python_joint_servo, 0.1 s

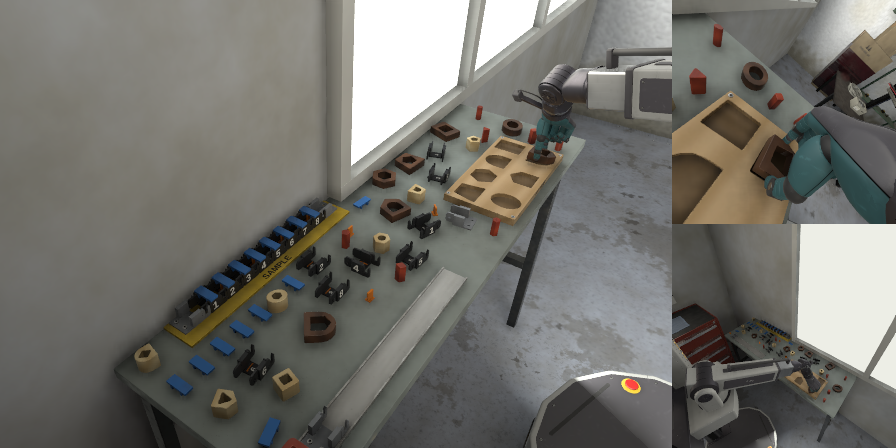R joints 7 71 72 -31 -60 79, 611 -134 40, -2 13 -99, 31 -94 -13, 27, tips 14 13 122, 15 78 123, 7 32 70, -8 29 64, -17 31 57. Torso joints 689. Base. Camera -68 1010 761, 63 -46 -62, -59 -81 0
arm.servo_j([0.116, 1.235, 0.072, -0.533, -1.053, 1.372])
arm.gripper.move(0.027)
arm.move_thumb(0.014, 0.013, 0.122)
arm.move_index(0.015, 0.078, 0.123)
arm.move_middle(0.007, 0.032, 0.070)
arm.move_ring(-0.008, 0.029, 0.064)
arm.move_little(-0.017, 0.031, 0.057)
torso.move(0.689)
base.move(0.000, 0.000, 0.000)

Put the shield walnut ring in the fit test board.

arm.servo_j([0.084, 1.217, 0.071, -0.628, -1.054, 1.446])
arm.gripper.move(0.012)
arm.move_thumb(0.015, 0.034, 0.118)
arm.move_index(0.018, 0.056, 0.120)
arm.move_middle(0.007, 0.032, 0.071)
arm.move_ring(-0.008, 0.029, 0.063)
